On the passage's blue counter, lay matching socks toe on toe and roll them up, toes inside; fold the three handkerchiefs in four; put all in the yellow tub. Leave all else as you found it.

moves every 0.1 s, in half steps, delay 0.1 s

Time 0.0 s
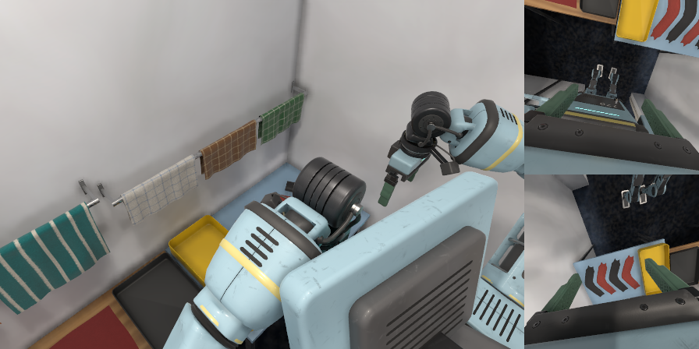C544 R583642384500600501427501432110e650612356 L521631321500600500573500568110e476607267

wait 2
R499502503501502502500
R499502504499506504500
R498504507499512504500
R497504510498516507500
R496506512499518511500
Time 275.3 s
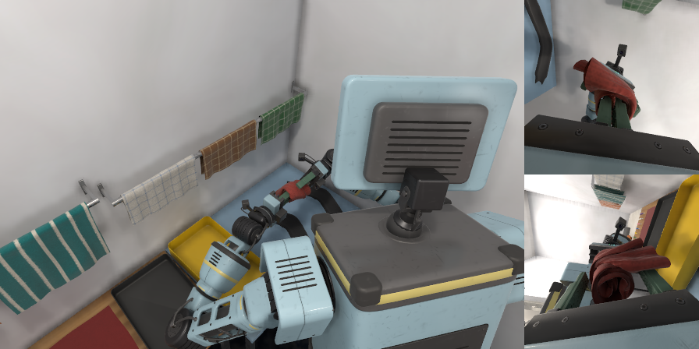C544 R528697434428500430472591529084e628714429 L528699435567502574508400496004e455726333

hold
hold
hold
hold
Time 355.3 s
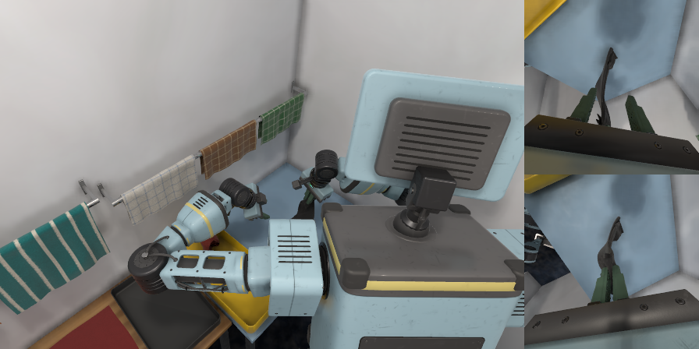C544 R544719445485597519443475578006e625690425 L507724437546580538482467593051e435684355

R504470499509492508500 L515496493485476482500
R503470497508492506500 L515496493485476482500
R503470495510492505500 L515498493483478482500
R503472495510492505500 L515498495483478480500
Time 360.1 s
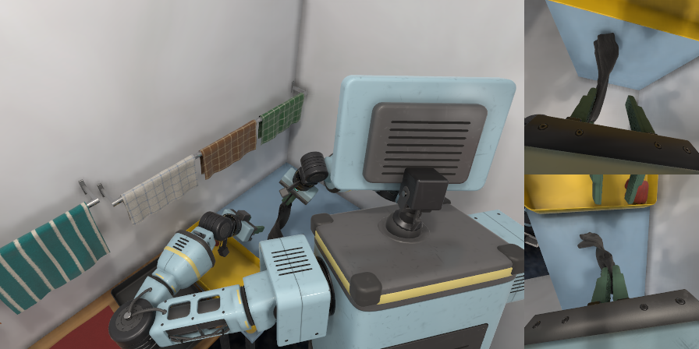C544 R523708434470593522425463554006e609688435 L498721419552564557426499568051e436687318

L527486504525496479500
L527486504525496479500
L525484504525494479500
L525484504525494479500
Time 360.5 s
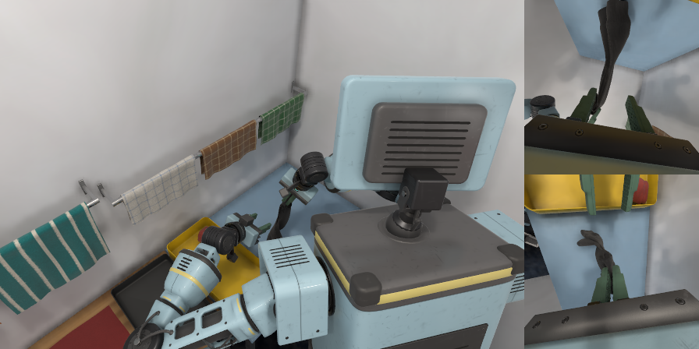C544 R523709434470593522425463554006e609688435 L503718420557546568424498565051e442701311

L527484504525494479500
L526484502525494479500
L524484502525496479500
L524484502526496478500
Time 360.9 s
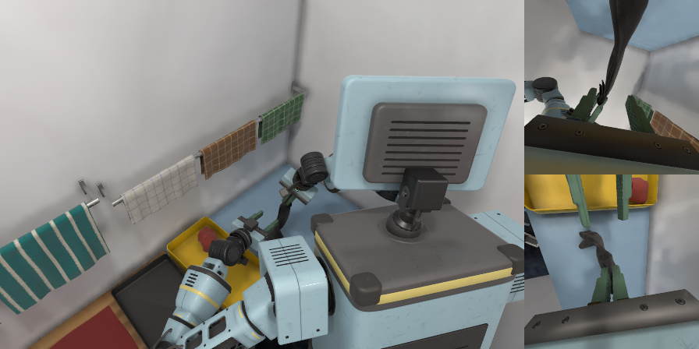C544 R523709434470593522425463554006e609688435 L509715420559524577421499561051e450713306

L522486503525494481500
L513490502515496489500
hold
hold
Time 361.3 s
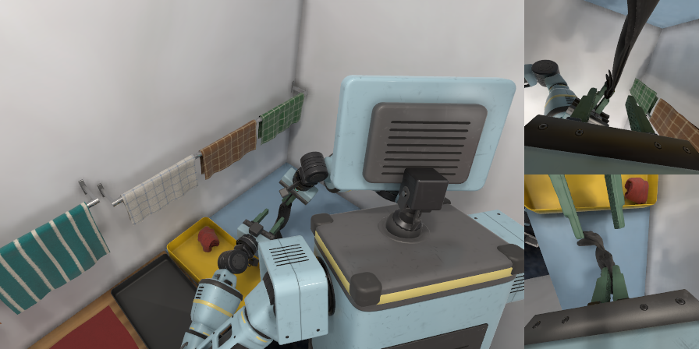C544 R523709434470593522425463554006e609688435 L514712421558500581419500558051e460724303

hold
hold
L502500499
hold
L506502506
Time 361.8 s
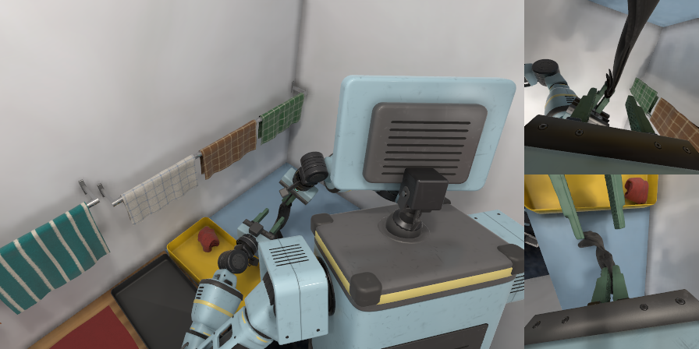C544 R523708434470593522425463554006e609688435 L513712421558500581419500558051e460724303

L514502516
L517502526
L517502526
L519504525
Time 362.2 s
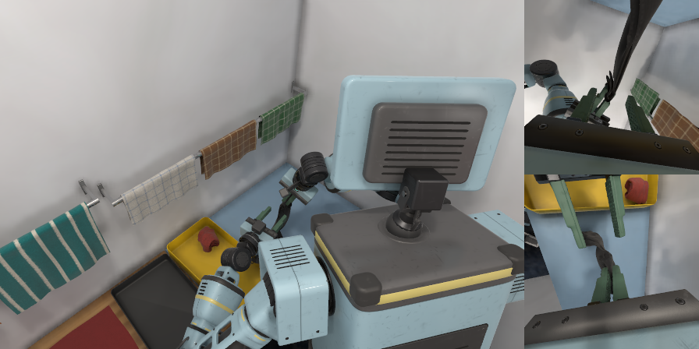C544 R523708434470593522425463554006e609688435 L516712424558500581419500558051e459725308

L518504523500500500497
L518502523
L519502525
L517504526
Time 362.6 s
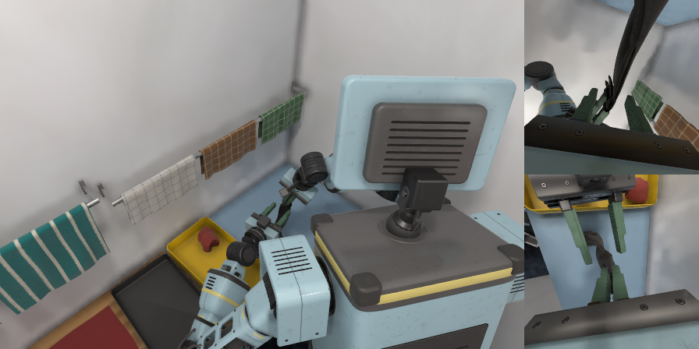C544 R523708434470593522425463554006e609688435 L520713429558500581419500558048e462730314

L517504524
L511502515
hold
L500500500
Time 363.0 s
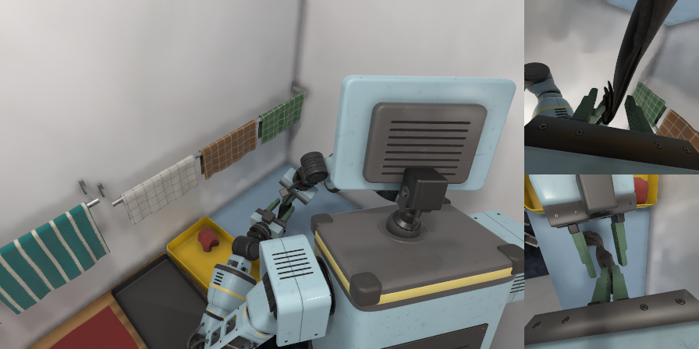C544 R523709434470593522425463554006e609688435 L523713434558500581419500558048e466735320

L500500500500500500494
hold
L500500500500500500494
hold
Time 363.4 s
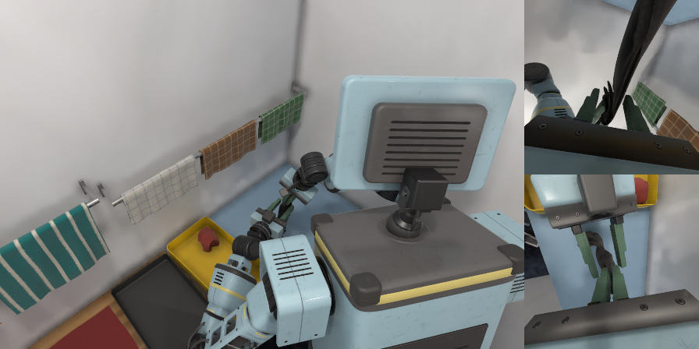C544 R523708434470593522425463554006e609688435 L523713434558500581419500558042e467735320

L500500500500500500494
hold
L500500500500500500495
hold
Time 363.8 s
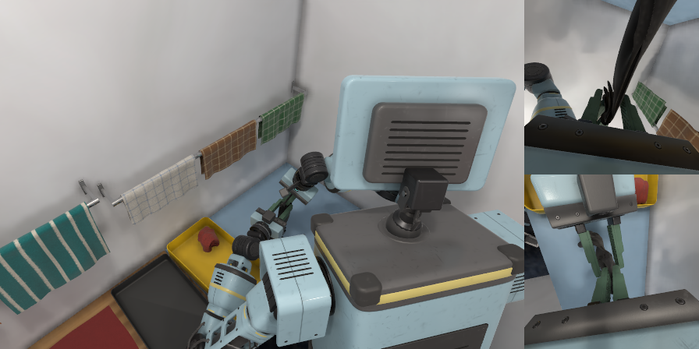C544 R523708434470593522425463554006e609688435 L523713434558500581419500558032e467735320

L500500500500500500494
hold
L498500501500500500494
hold
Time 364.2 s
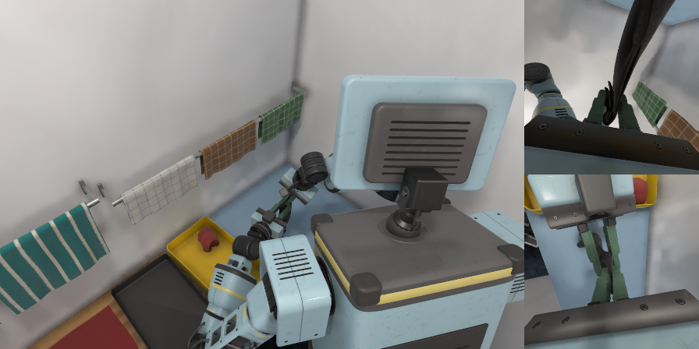C544 R523708434470593522425462554006e609688435 L524713434559500581419500559021e467735320

hold
L496500501500500500494
hold
hold
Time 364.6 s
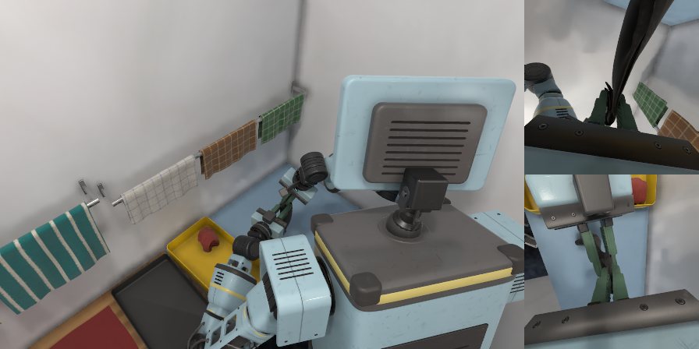C544 R523708434469592522425462555006e609688435 L524713434559500581419500559016e466735320

L497500503500498500500
L497500503500498500494
hold
hold
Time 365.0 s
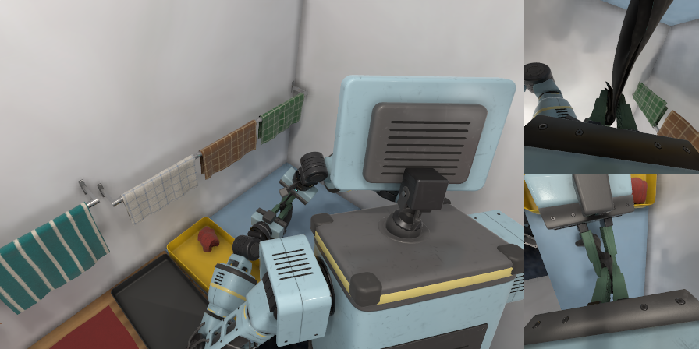C544 R523708434469592523425462555006e609688435 L524713434559500581419500559016e467735320

hold
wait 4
R503498497
R503496497
R503494497
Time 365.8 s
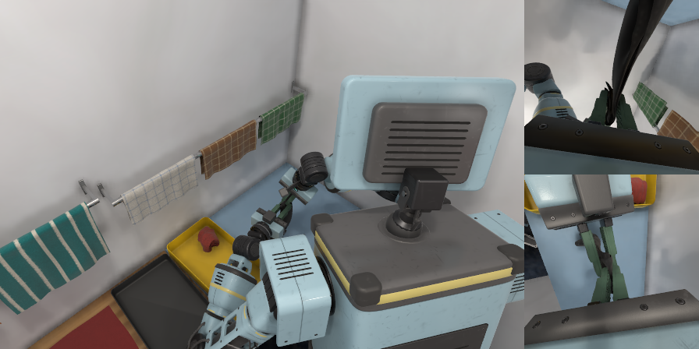C544 R523708434469592523425462555006e609688435 L524713434559500581419500559016e467735320

R503494497
hold
hold
hold
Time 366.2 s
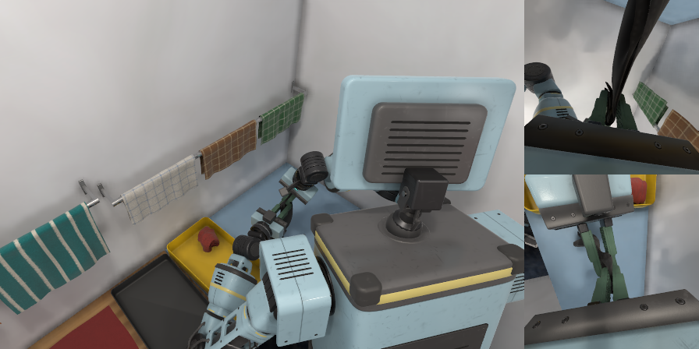C544 R523708434469592523425462555006e609688435 L524713434559500581419500559016e467735320

hold
hold
hold
hold
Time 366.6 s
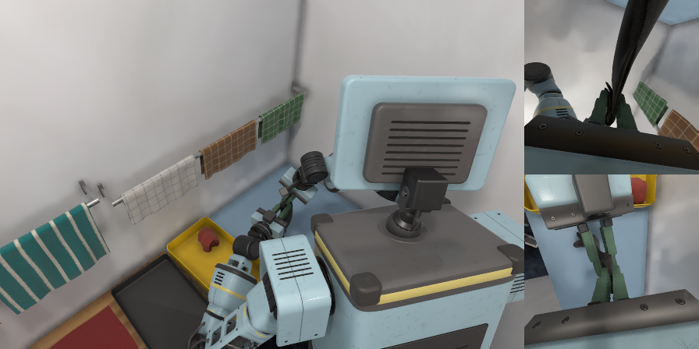C544 R523708434469592523425462555006e609688435 L524713434559500581419500559016e467735320

hold
hold
hold
hold
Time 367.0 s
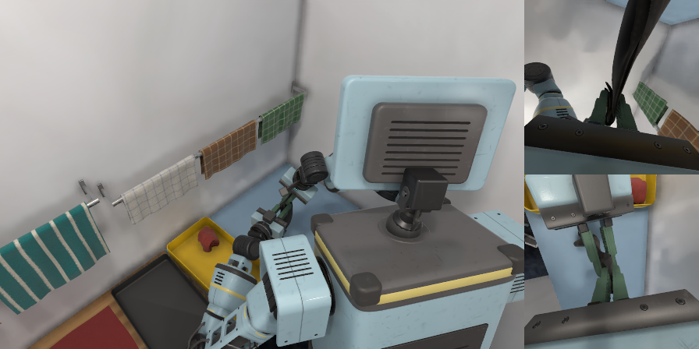C544 R523708434469592523425462555006e609688435 L524713434559500581419500559016e467735320

hold
hold
hold
hold
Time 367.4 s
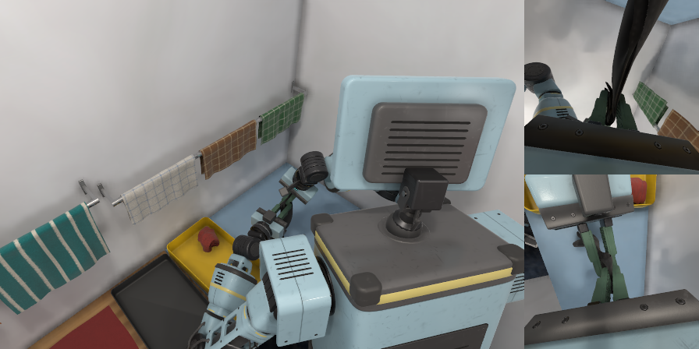C544 R523708434469592523425462555006e609688435 L524713434559500581419500559016e467735320

hold
L494504502498500501510
hold
L498504501
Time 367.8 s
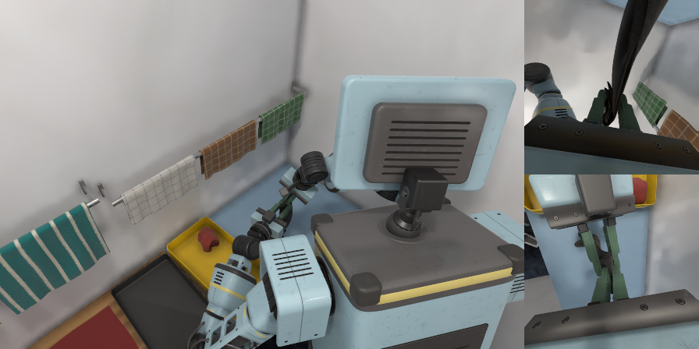C544 R523708434470593522425462554006e609688435 L524713434559500581419500559026e466735320

hold
hold
hold
L500500500500500500494
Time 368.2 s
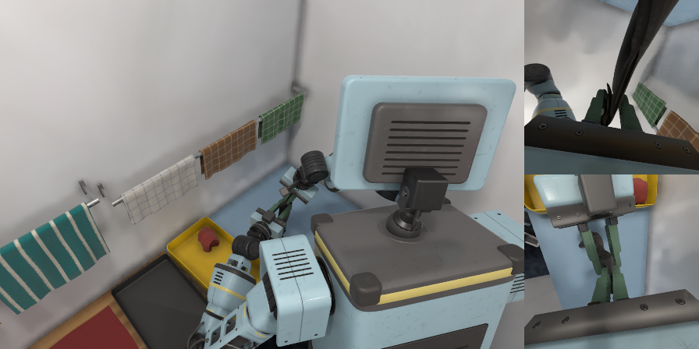C544 R523708434470593522425463554006e609688435 L523714434559500581419500559026e466735320

hold
L500500500500500500494
hold
hold
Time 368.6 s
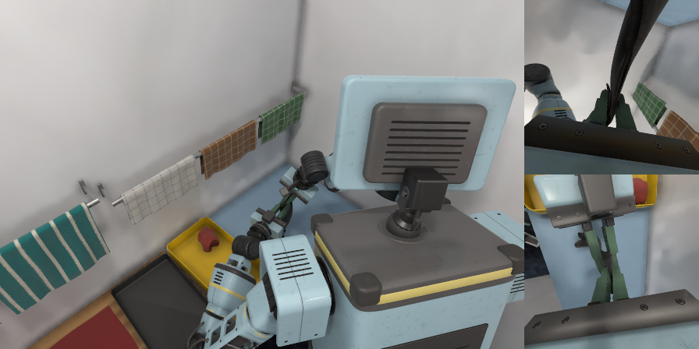C544 R523708434470593522425463554006e609688435 L523714434559500581419500559014e466735320

hold
hold
hold
hold
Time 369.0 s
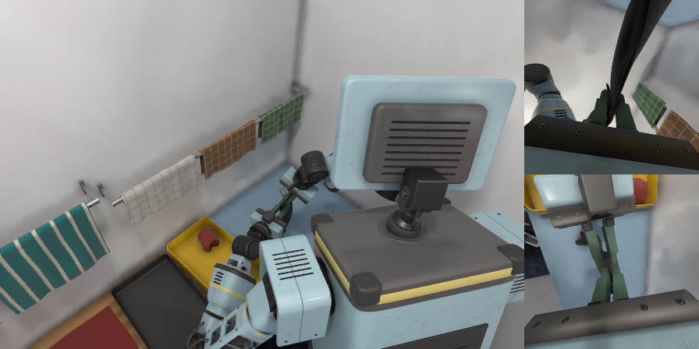C544 R523708434470593522425463554006e609687435 L523714434559500581419500559014e466735320

hold
hold
hold
hold
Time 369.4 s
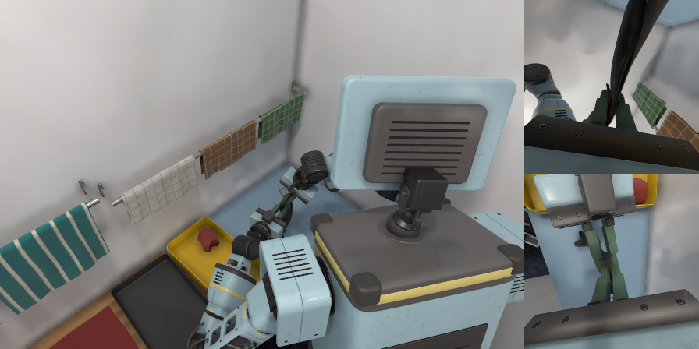C544 R523708434470593522425463554006e609688435 L523714434559500581419500559014e466735320

hold
hold
hold
hold
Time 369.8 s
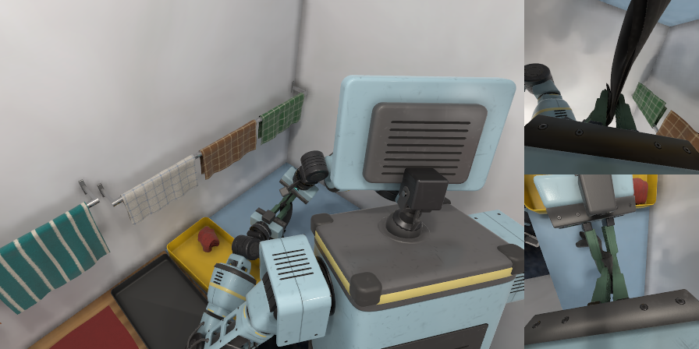C544 R523708434470593522425463554006e609688435 L523714434559500581419500559014e466735320

hold
hold
hold
hold
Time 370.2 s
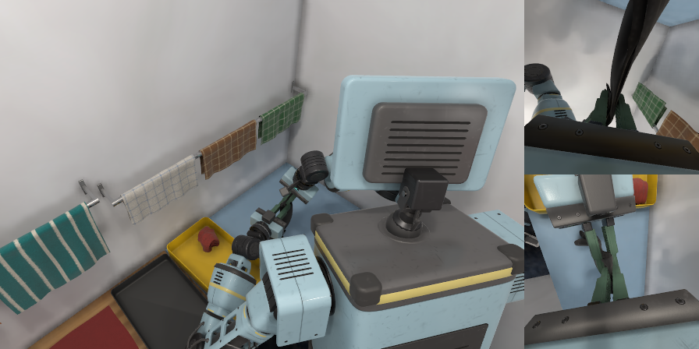C544 R523708434470593522425463554006e609688435 L523714434559500581419500559014e466735320

hold
hold
hold
hold
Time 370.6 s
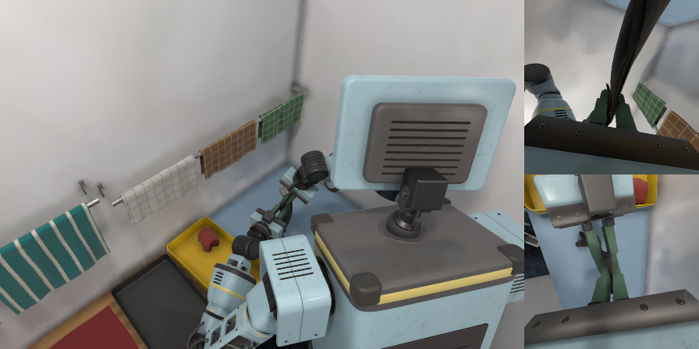C544 R523708434470593522425463554006e609688435 L523714434559500581419500559014e466735320

hold
hold
hold
hold
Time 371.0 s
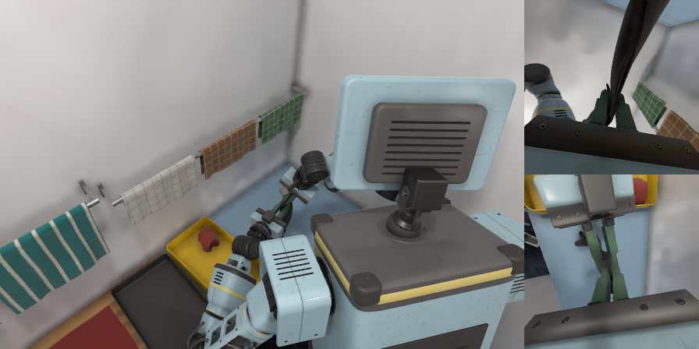C544 R523708434470593522425463554006e609688435 L523714434559500581419500559014e466735320

hold
hold
hold
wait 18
L500500500500500500495
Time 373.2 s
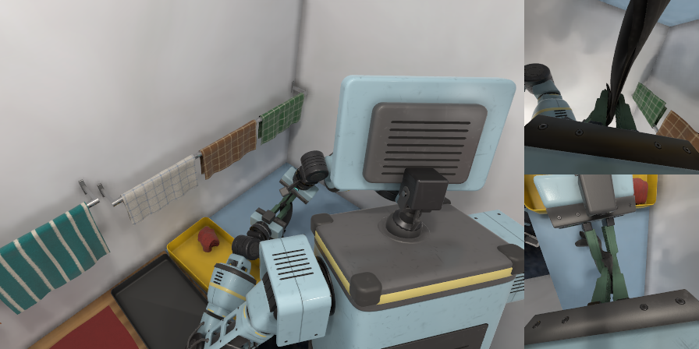C544 R523708434470593522425463554006e609688435 L523714434559500581419500559014e466735320

hold
L500500500500500500497
hold
hold
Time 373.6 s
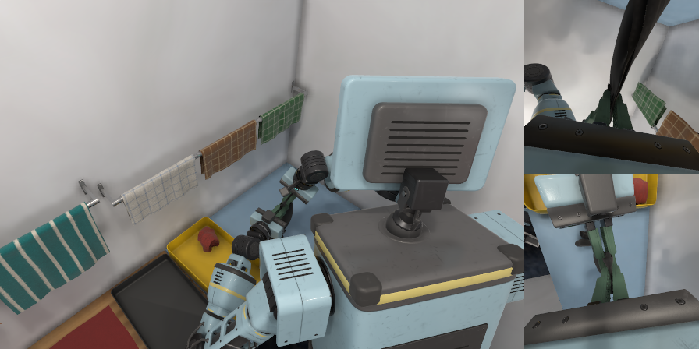C544 R523708434470593522425463554006e609687435 L523714434559500581419500559007e466735320

hold
L502500499500500500497
hold
R498500501500500500505
hold
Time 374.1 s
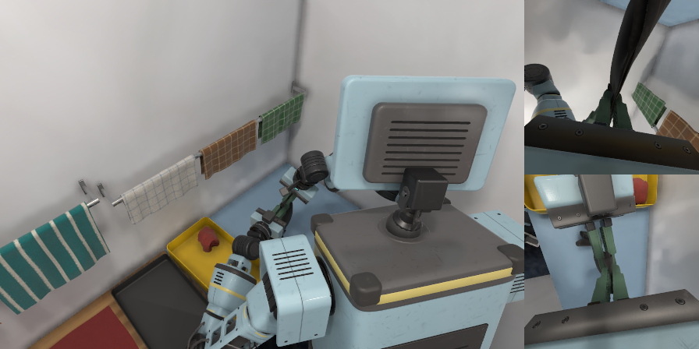C544 R523708434470593522425463555006e609687435 L523714434558500581419500558006e467735320

hold
hold
hold
R500500500501500502510
R500500500501500502505
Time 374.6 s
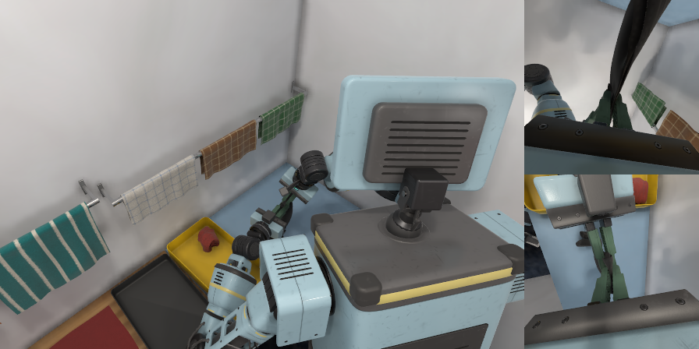C544 R523707434470593522425463555006e609687435 L523714434558500581419500558006e467735320

R500498500500500500506
hold
R502496499500500500514
R502496499
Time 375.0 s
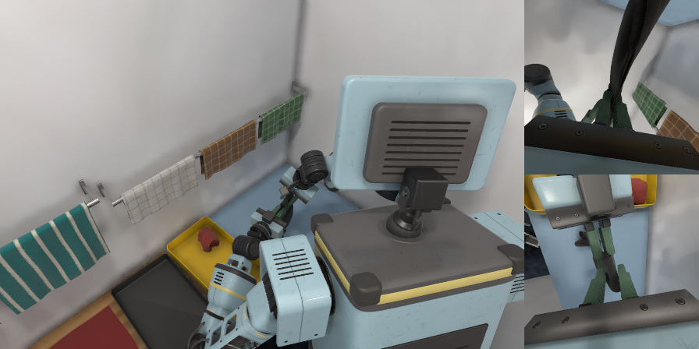C544 R523707434470593522425463555022e609687435 L524714434559500581419500559006e467735320

R504494501500500500504
R509490501
R515486506500500500503e513486508
R520482510e524472515
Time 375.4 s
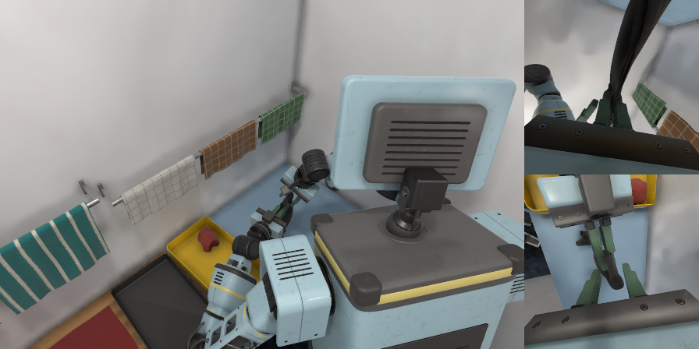C544 R524706434470593522425463555037e610687435 L524714434559500581419500559006e466735320

R523482513500500500503e526470514
R522486514
R517492511494498502500
R511498507485498507500
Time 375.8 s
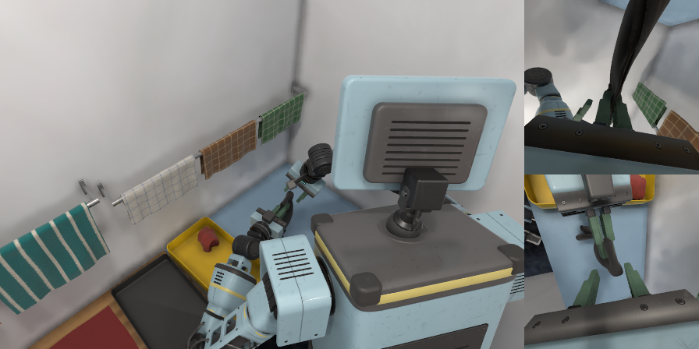C544 R528702436470593522425462555043e615682438 L524714434559500581419500559006e466735320

R508500504477498512503 L500500500508500510500
R508502504475498515500 L500498500522498526500
R508502504475498515500 L498496501531498540500
R506502504475498513500 L498496501533498546500
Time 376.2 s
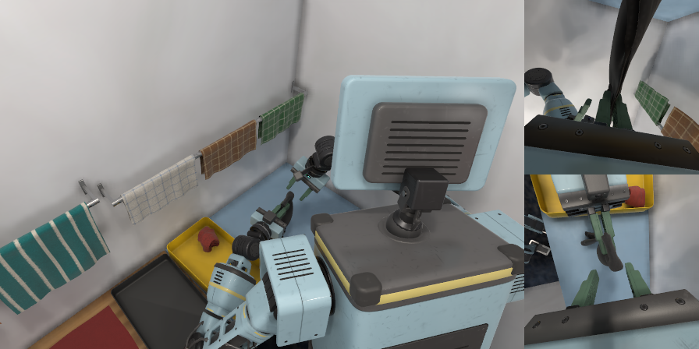C544 R531702438463592511427464558046e620687438 L524714434559500581419493558006e465734320

R506502504475496513500 L498496501533498546500
R506504504475496513500 L500496500533498546500
R508504504475498513503 L501496502533498546500
R505504503475498515500 L501496502533498546500
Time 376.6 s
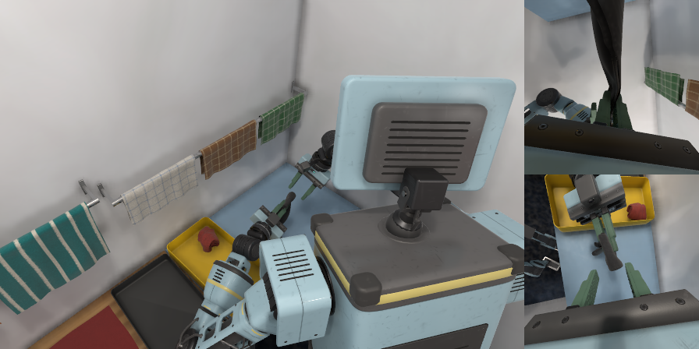C544 R532702439453588491429469563046e624693438 L523713434557500582430449549006e461731321

R505506503475498515500 L498496501533498546500
R506508504475498513500 L500496500533498546500
R504508505475498513500 L500496500533498546500
R503508503475496513500 L498496501533498546500
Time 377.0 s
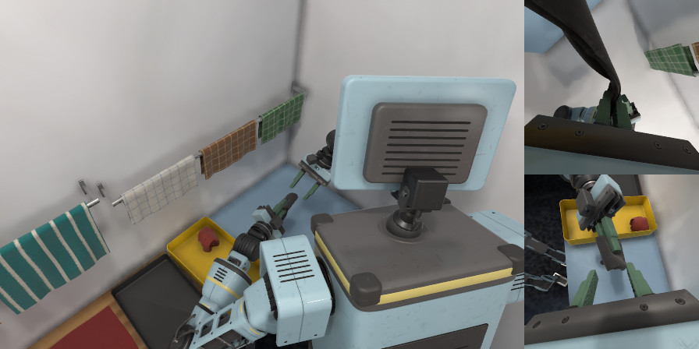C544 R534704440445579474431474567049e628699436 L523712434556500583452418532006e457728322

R503510503475496515504 L498498501531498547500
R504510505475498515500 L501496502531498547500
R504512505475498513500 L501496502531498547500
R504512505475498513500 L498496501531498547500
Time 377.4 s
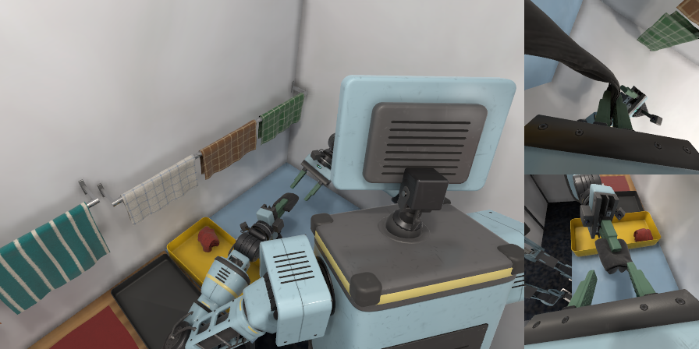C544 R534706441438567460432479570053e629706433 L523711435555500584484402511006e455726323

R501516504475498513500 L498496501531498547500
R499518504475498515500 L500496500531498547500
R500518506475496515503 L500496500531498547500e487486506
R500520506475496513500 L500496500531498547500
